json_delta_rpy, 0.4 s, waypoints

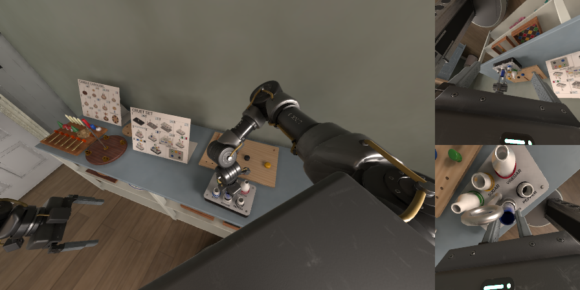R 348 -208 146, 2 -9 -100, -98 -19 0, 33. L 389 249 319, -7 -57 -82, 99 -13 0, 110. Base. Camera 119 -35 815, 58 -29 -76, -45 -89 0

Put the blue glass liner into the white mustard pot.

{"right": {"position": {"x": -1.5, "y": 1.1, "z": -9.4}, "grip": 0.00}, "left": {"position": {"x": -0.1, "y": -0.1, "z": 0.0}, "rotation": {"roll": 0.0, "pitch": 0.0, "yaw": -0.1}}}
